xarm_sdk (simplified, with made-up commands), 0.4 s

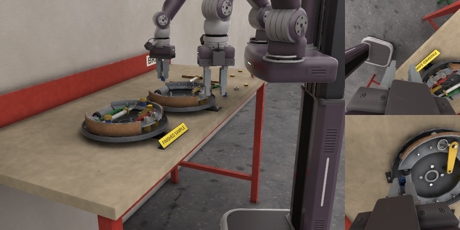R 481 -73 957, 1 0 -100, -93 36 -1, 17. L 292 384 1014, 1 0 -100, 99 13 1, 32. Base. Camera 345 1343 1269, 7 -94 -32, -100 -6 -2
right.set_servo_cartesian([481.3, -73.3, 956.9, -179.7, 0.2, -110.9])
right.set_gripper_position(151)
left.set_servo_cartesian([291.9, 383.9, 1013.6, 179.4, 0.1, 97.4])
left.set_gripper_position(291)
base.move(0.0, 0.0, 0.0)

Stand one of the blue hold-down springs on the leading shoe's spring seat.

right.set_servo_cartesian([451.5, 32.2, 966.0, -180.0, 0.5, -109.1])
right.set_gripper_position(0)
left.set_servo_cartesian([292.1, 384.0, 1013.5, 179.4, 0.2, 97.3])
